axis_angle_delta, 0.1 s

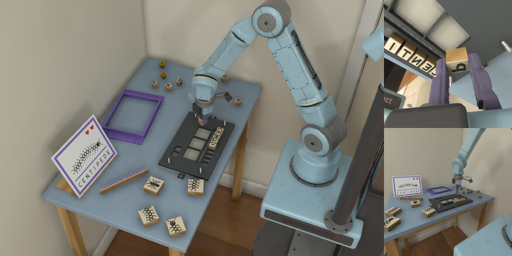R 481 -32 81, 1 0 -100, 84 -54 0, 23. Base. Camera 34 1140 1331, 27 -64 -72, -92 -39 0

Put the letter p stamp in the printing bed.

position: -4.2 4.8 0.0; rotation: 0.00 0.00 1.00 20.7; gripper: 0.0
